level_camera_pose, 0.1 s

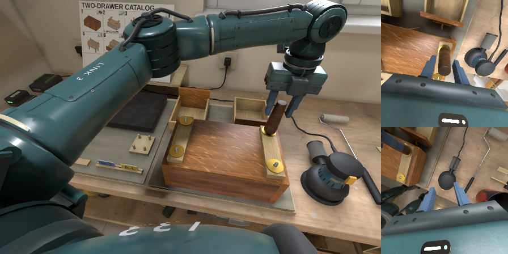R 424 229 272, -14 95 26, 90 1 44, 44. L 232 301 359, 0 100 -1, 98 0 -19, 41. Base. Head 26 45. Camera 540, 0 71 71, 100 0 0
R606557318486595526590501544044 L558575340500600499598500481041 B500500500 E500500

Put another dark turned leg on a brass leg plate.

R606557318487595527590500544044 L558575340500600499598500481044
